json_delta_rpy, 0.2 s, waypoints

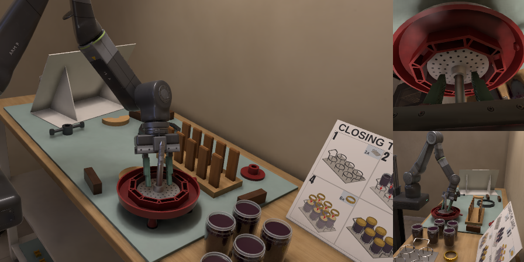R 458 -287 88, -20 -45 -87, 92 -40 0, 44. Base. Camera -44 -929 600, 63 66 -40, 75 -66 10

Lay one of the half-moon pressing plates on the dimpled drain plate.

{"arm": {"position": {"x": 3.1, "y": 18.9, "z": 18.5}, "rotation": {"roll": 2.9, "pitch": -1.4, "yaw": 1.5}}, "base": {"forward": -0.2, "left": 0.0, "turn_left": 0.0}}
